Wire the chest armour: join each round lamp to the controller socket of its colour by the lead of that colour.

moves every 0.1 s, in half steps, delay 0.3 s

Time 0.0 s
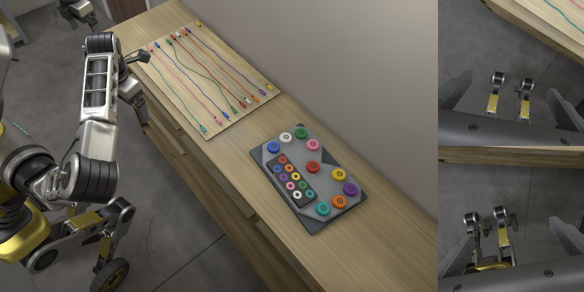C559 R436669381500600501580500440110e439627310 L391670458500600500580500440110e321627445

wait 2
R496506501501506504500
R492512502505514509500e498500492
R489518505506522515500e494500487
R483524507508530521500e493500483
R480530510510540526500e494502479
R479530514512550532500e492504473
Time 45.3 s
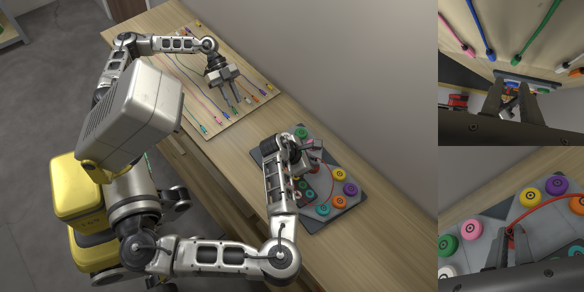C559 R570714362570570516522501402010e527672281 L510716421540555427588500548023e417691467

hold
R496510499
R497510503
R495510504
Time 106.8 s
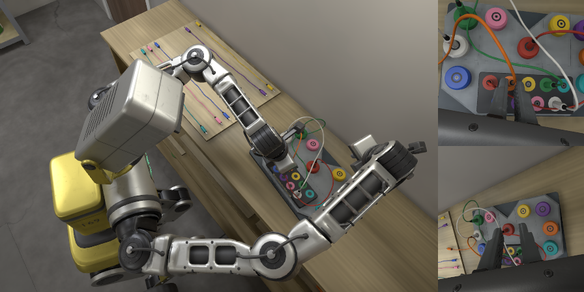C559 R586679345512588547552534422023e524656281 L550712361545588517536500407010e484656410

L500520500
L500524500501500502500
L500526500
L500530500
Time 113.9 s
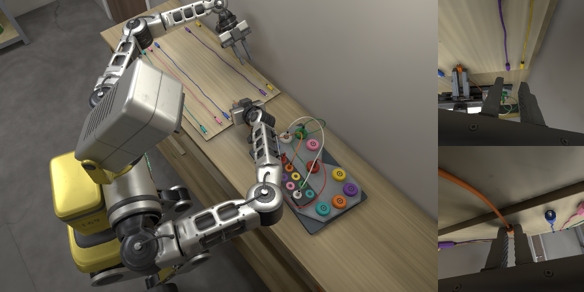C559 R512724428469559575408500461010e523677316 L523705461547573450586475545023e429677467

R541446434485476469500e501440462 L525486486493494498500
R551448418482470461500e499438461 L526490482489490497500
R557456410480470460500e498444457 L526498482486486496500
R560462407479470458500e496450457 L524502482486486496500
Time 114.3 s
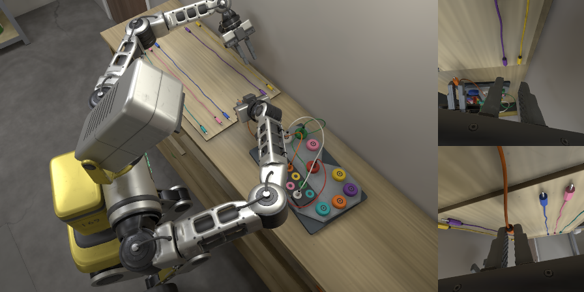C559 R517712418471568567413511452010e524667310 L527703459549571450585476547023e433676466

R565466408479470458500e494456460 L523506485487486498500
R567470409479470458500e493464462 L520508484487486498500
R570474411479470458500e491466463 L521508486487486498500
R570476411479470458500e491468461 L519508488487486500500
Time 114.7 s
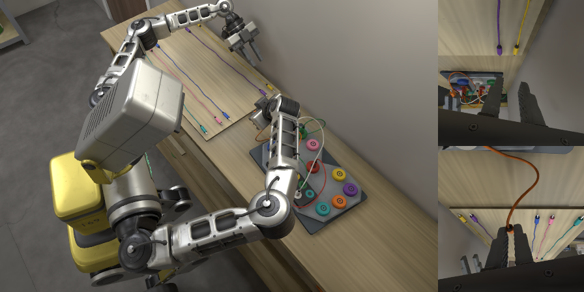C559 R530703399481584551432527431010e523656300 L533703455555565448579479558023e433677466

R570478411479472458500e490470459 L519510488487486500500
R571482410479472458500e489474457 L519510488489486499500
R573484410477472459500 L517510489490484501500
R575488409477472457500 L517510489490484501500
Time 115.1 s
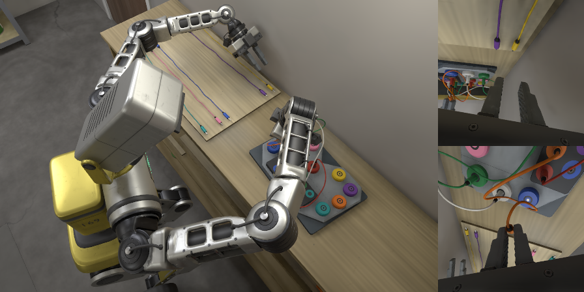C559 R545698379500593535459532415010e521649292 L537705452561560448572484568023e433679466

R576492411479472456500 L516510491488484501500
R577494408477472459500e489492447 L515510494488484501500
R579500408477472459500e488496445 L515514494490484501500
R578508410477472459500e489504443 L513518494492486500500
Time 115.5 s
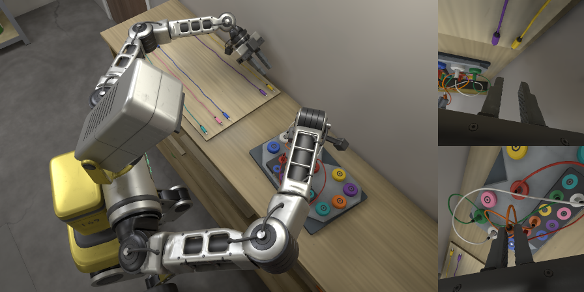C559 R561695360524594523488526404010e520646281 L541707450567556451564491577023e433680466

R571524416478474461500 L509522495492486502500
R560536428480478466500 L505524496492486502500
R542550450486484475500 L504524499494490500500
R524554470492490486500 L504522499496494499500
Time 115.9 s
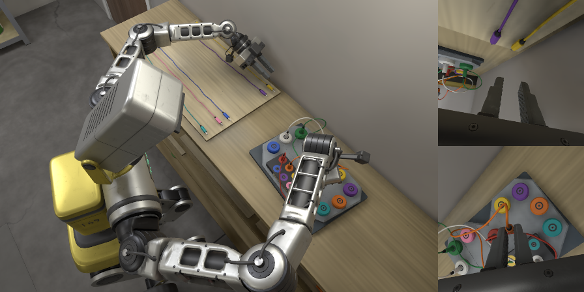C559 R578697341548587515513510401010e517647269 L544711449572553455555497584023e432682466

R513546486496496493500 L502518499498498501500
R505530494e502506499 L500512500
R499516498
hold
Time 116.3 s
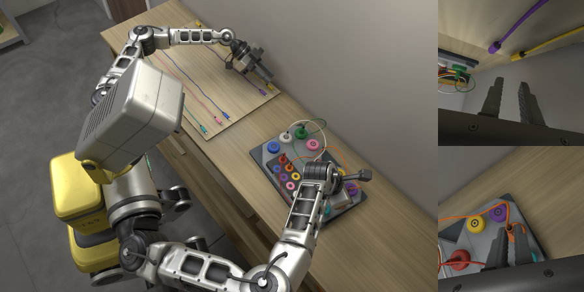C559 R584707333557581513522500403010e518653263 L544715448574552457550500586023e432683466

hold
hold
R501506502 L502512499
R501512502 L504522501500498500500
R501514502 L505532503500496500500e504506499
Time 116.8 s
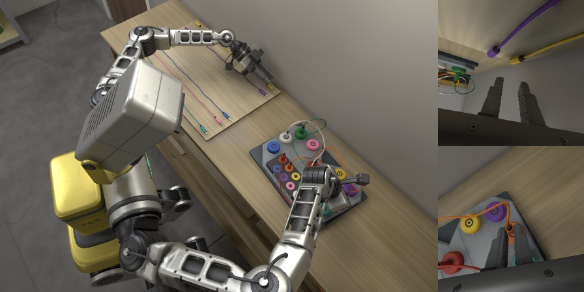C559 R584709333557581513522500403010e518652263 L544716448574552457551500586023e432684466

R500512500 L502532501e502502499
R500510500 L500530500500498500500e502504499
R500510500 L501520502500498500500e502508499
R500506500 L501512502
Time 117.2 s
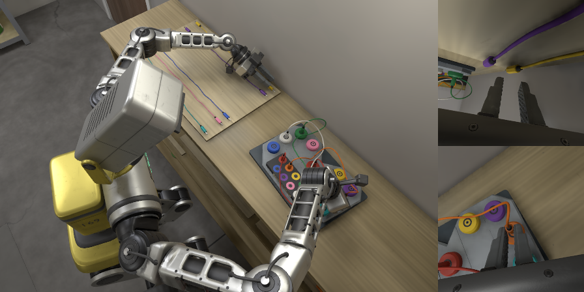C559 R584712333557581513522500402010e519653264 L545722449574552458549500587023e432685466

R500508500 L500508500
R500516500
R500524500 L500502500500500500476
R500534500
